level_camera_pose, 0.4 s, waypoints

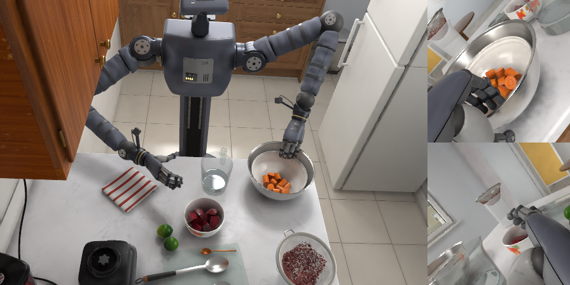R -36 1106 899, 98 14 12, 15 -24 -96, 96, tips 15 -33 110, 21 127 110, 4 127 112, -13 127 108, -29 120 89. L 375 1143 1035, -7 99 -16, 36 17 92, 40, tips 15 -19 124, 21 -74 125, 4 -73 125, -12 -74 122, -28 -76 109. Camera 1235, 6 73 68, 100 -8 0
R491777475598514512515476404096t500500500i500500500m500500500r500500500l500500500 L594786509493599484536517592040t500500500i500500500m500500500r500500500l500500500

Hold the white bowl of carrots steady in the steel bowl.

R491776475598514512515476404096r500499500l499502498 L594788508493598484536518592028t500495500i500507500m500508500r500510500l500508500
